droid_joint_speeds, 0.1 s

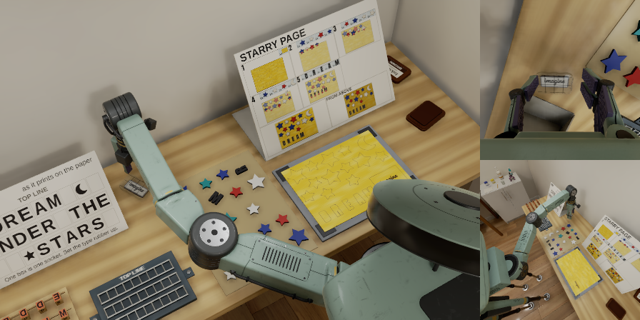R joints -52 101 85 50 85 100 60, 827 293 899, 1 0 -100, -86 -50 0, 76. Torso joints 585. Base. Camera -101 448 2147, 54 -25 -80, -48 -88 -5

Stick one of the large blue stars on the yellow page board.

[-0.28, 0.06, -0.08, 0.70, -0.12, 0.01, -1.06, 0.64, 0.000, 0.000, 0.000, 0.00]
